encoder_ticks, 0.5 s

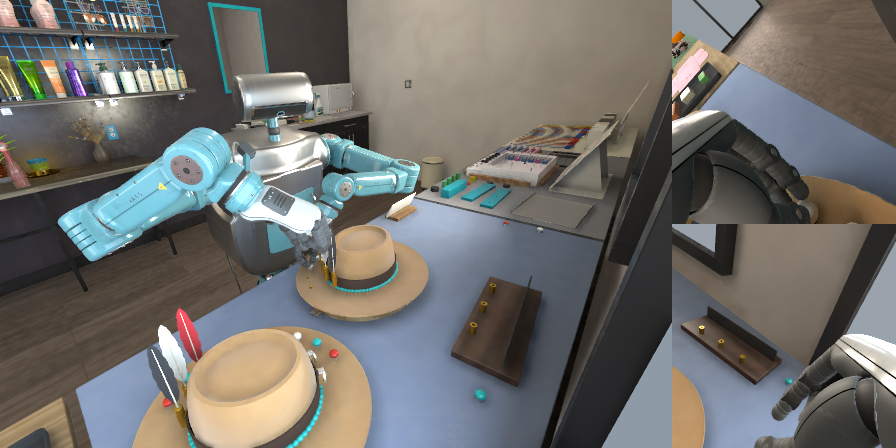R joints 108 62 -66 93 105 -75 22, 562 -260 1062, -14 40 -91, 94 34 0, 9, tips 16 30 124, 16 64 125, 7 44 74. L joints 91 13 -83 116 79 -62 1, 339 -95 862, 0 0 -100, 18 98 0, 2, tips 15 -37 125, 24 -54 126, 6 -54 126. Torso joints 186. Base. Camera 911 -547 1320, -64 63 -44, 72 69 -6
3272,2750,1295,3104,3246,1197,2302,9,16,30,124,16,64,125,7,44,74,3084,2197,1101,3370,2951,1346,2064,2,15,-37,125,24,-54,126,6,-54,126,186,0,0,2048

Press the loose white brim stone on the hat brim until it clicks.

3272,2748,1295,3101,3246,1197,2300,9,15,30,124,16,64,125,7,44,74,3065,2199,1085,3362,2931,1358,2054,0,16,-45,122,22,-48,124,6,-49,123,186,0,0,2048
